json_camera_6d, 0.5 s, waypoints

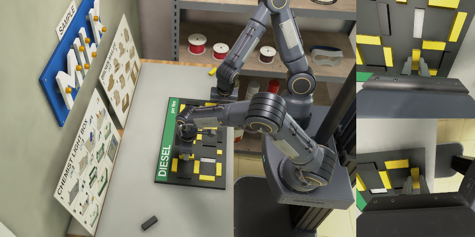R 190 -35 1433, -1 63 77, 99 9 -7, 19. L 34 142 1284, 0 64 77, -11 76 -64, 19. Base. Camera 2008, 1 -64 -77
{"right": {"position": [0.190, -0.035, 1.433], "rotation": [0.114, -0.768, 0.630, 0.993, 0.092, -0.068], "gripper": 0.019}, "left": {"position": [0.034, 0.142, 1.284], "rotation": [0.994, 0.086, -0.069, -0.110, 0.761, -0.639], "gripper": 0.019}, "base": [0.000, 0.000, 0.000]}

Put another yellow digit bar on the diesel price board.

{"right": {"position": [0.190, -0.027, 1.444], "rotation": [0.113, -0.768, 0.630, 0.994, 0.091, -0.067], "gripper": 0.010}, "left": {"position": [0.034, 0.152, 1.296], "rotation": [0.994, 0.086, -0.070, -0.111, 0.761, -0.639], "gripper": 0.010}, "base": [0.000, 0.000, 0.000]}
